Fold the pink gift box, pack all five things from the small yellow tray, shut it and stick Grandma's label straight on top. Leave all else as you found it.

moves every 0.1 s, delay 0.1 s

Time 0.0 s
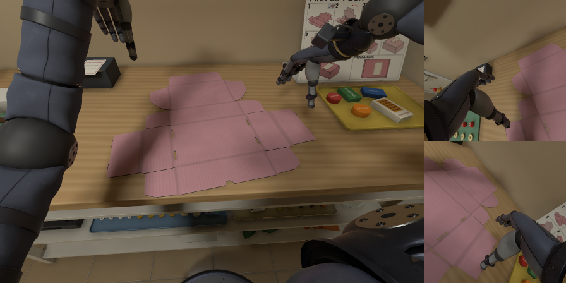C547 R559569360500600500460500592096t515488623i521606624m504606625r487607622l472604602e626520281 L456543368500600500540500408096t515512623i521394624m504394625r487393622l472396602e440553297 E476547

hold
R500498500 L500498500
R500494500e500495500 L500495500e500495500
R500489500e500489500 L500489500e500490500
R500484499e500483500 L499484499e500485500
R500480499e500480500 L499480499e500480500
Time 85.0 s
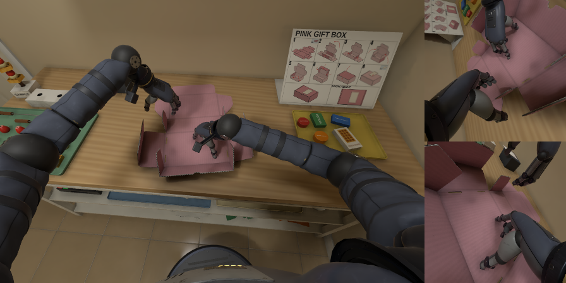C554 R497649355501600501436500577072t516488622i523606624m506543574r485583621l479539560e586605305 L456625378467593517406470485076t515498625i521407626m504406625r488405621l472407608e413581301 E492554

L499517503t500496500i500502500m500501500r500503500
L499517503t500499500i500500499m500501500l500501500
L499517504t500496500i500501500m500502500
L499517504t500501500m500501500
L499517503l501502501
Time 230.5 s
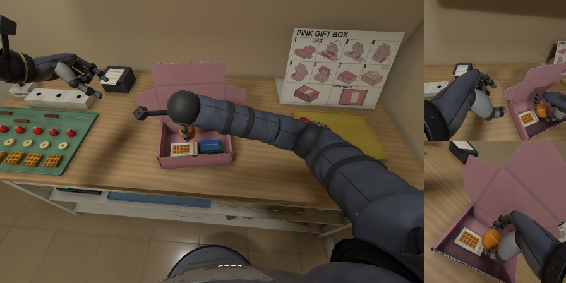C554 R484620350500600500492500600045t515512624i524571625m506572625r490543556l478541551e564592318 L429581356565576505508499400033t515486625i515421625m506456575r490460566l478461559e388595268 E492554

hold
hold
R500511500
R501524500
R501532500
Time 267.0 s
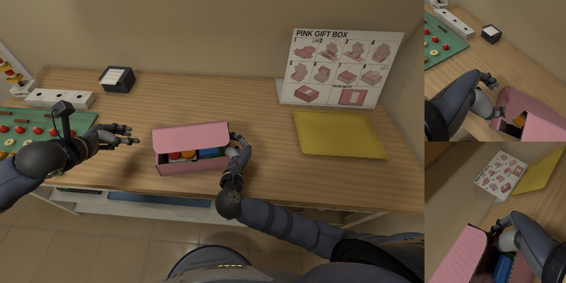C554 R517623344456515588590509544000t517541624i525554625m508555624r490543556l478542551e588628264 L443611337572560535560471426050t515486625i524421626m506421625r490460566l479461559e372584239 E492554

L498483508495515507500
L503479508499515509500
L508477509503514510500e503494522
L512475509505513511500e504496523
L514475509507513511500
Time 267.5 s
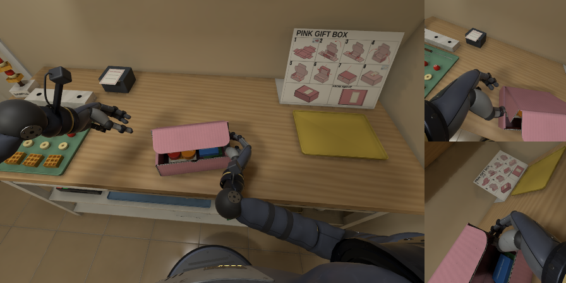C554 R517623344456515588590509544000t517541624i525554624m508555624r490543556l478542551e588628264 L444600341568572514543477413050t515486625i524421626m506421625r490460566l479461559e371578249 E492554

L516476508508513511500
L518477508508512510500
L527483506507512510500
L537491503505512509500
L546499500504511508500
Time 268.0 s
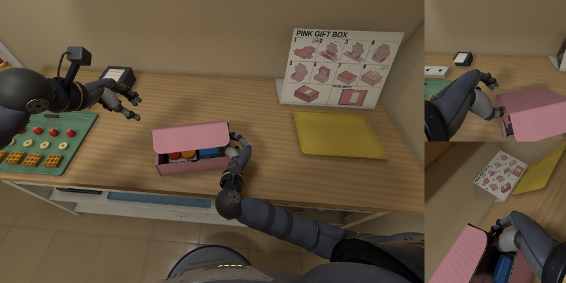C554 R517623344456515588590509544000t517541624i525554625m508555624r490543556l478542551e588628264 L455590344555583510523496403050t515486625i524421626m506421625r490460566l479461559e376578263 E492554

L551505498503510507500
L553509497502510507500
L553509497502509507500
L552509497502509507500e534503535
L552509497502509506500
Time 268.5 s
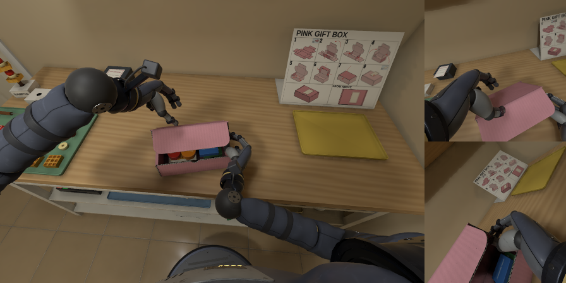C554 R517623344456515588590509544000t517541624i525554624m508555624r490543556l478542551e588628264 L482593343545589504505503400050t515486625i524421626m506421625r490460566l479461559e391583283 E492554

L546508497501508505500
L537506497501507505500
L523503499501504503500
hold
L501501500
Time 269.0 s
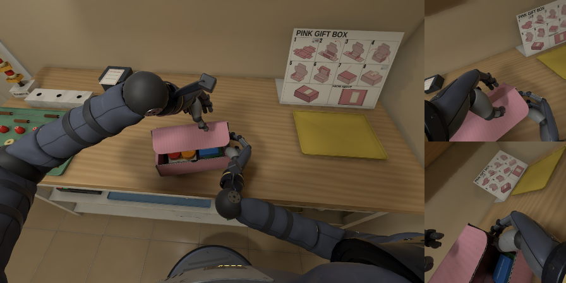C554 R517623344455515588590509544000t517541624i525554624m508555624r490543556l478542551e587628264 L500597341537593501492504400050t515486625i524421626m506421625r490460566l479461559e407584296 E492554

hold
hold
L505504499500499500500
L512509498499497501500
L518512497499495502500
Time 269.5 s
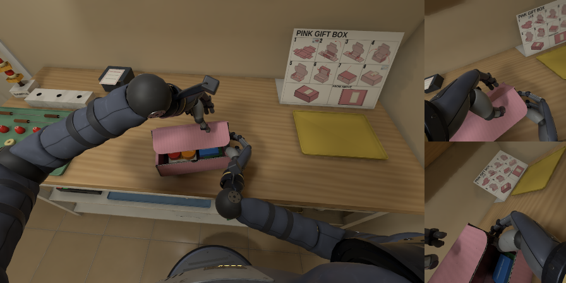C554 R517623344455515588590509544000t517541624i525554624m508555624r490543556l478542551e588628264 L502598341538593502494504400050t515486625i524421626m506421625r490460566l479461559e408584296 E492554

L519513496499494502500
L515514497499495503500
Rt503528486i496487494m498490495 L510514499499497505500
L505510501499499505500
hold
